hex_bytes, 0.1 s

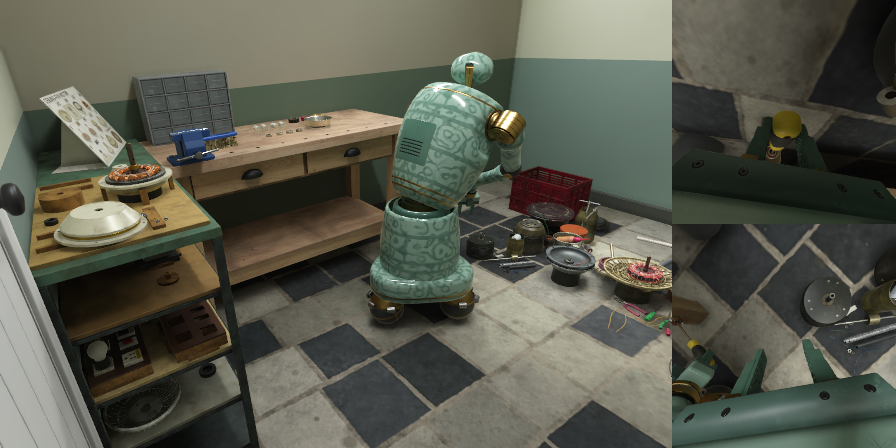R 664 917 2075, -1 95 30, 100 0 1, 51. L 410 1084 2068, -28 90 35, -84 -5 -55, 32. Base. Camera 1237, -2 42 91, 100 5 0

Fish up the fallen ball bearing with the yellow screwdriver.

80080080080080080089B800800800800800800CB0800800800
